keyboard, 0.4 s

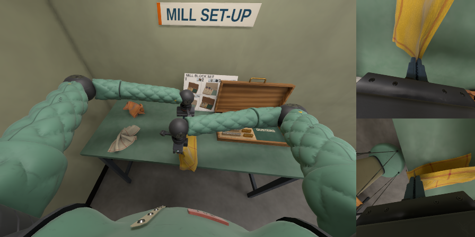R 4 616 317, 0 100 0, 10 0 99, 2. L 47 623 541, 0 100 0, -100 0 2, 3. Base. Head 3 47. Camera 1587, 0 74 67, 100 0 0

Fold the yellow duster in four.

R> r43 q1 j1 x2 L> a7 r40 w1 i1 e1 x3
